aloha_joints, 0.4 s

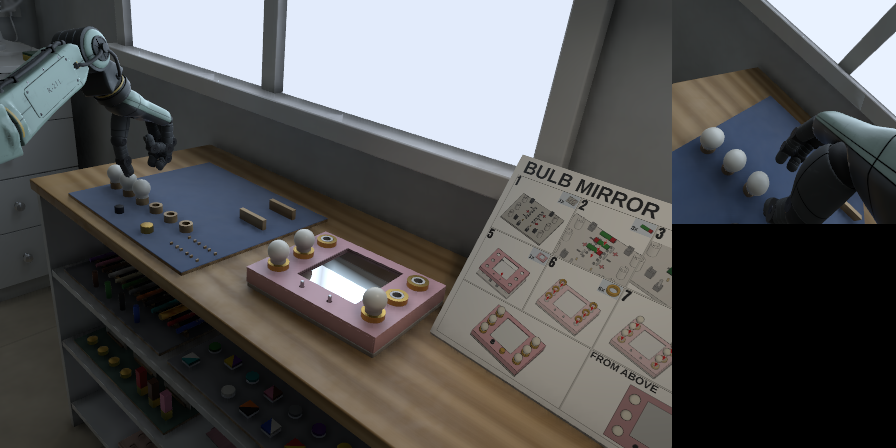R joints -34 2 106 -15 -74 24, 518 254 100, 0 0 -100, 99 17 0, 48, tips 20 23 148, 31 89 150, 8 90 149, -14 49 80. Torso joints 693. Base. Camera -21 -716 498, 69 58 -43, 67 -74 9
[-0.590, 0.027, 1.851, -0.260, -1.283, 0.415, 0.41, 0.020, 0.023, 0.148, 0.031, 0.089, 0.150, 0.008, 0.090, 0.149, -0.014, 0.049, 0.080, 0.693, 0.000, 0.000, 0.000]

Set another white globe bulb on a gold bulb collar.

[-0.619, 0.037, 1.741, -0.285, -1.194, 0.473, 0.41, 0.020, 0.023, 0.148, 0.031, 0.090, 0.150, 0.008, 0.090, 0.149, -0.014, 0.049, 0.080, 0.693, 0.000, 0.000, 0.000]
